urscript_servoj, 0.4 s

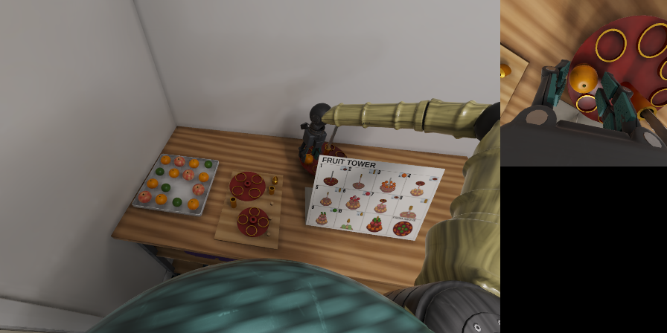R joints 95 60 61 96 90 65 35, 735 -437 94, 0 0 -100, 1 -100 0, 54. Torso joints 777. Base. Head -13 50. Camera 126 -18 821, 63 -14 -76, -22 -98 0
servoj([1.6501, 1.0470, 1.0662, 1.6683, 1.5678, 1.1364, 0.6032])
rq_move(131)
set_torso([0.777])
set_base([0.000, 0.000, 0.0000])
set_head([-0.2198, 0.8670])

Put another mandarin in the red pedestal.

servoj([1.6887, 0.9929, 1.0889, 1.6987, 1.5882, 1.1834, 0.7177])
set_torso([0.773])
set_base([0.000, 0.000, 0.0005])
